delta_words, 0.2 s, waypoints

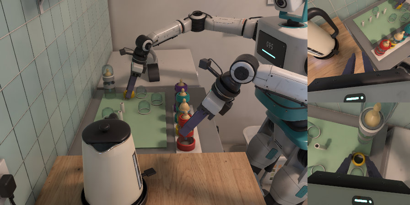R -149 646 1325, -34 94 -2, -5 0 100, 53. L 79 497 761, -52 82 25, 44 0 90, 26. Base. Camera 679, -2 47 88, 100 4 0

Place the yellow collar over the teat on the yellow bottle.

R right 4 up 64 near 6 close 10 L right 0 tipaway 0 B499500500
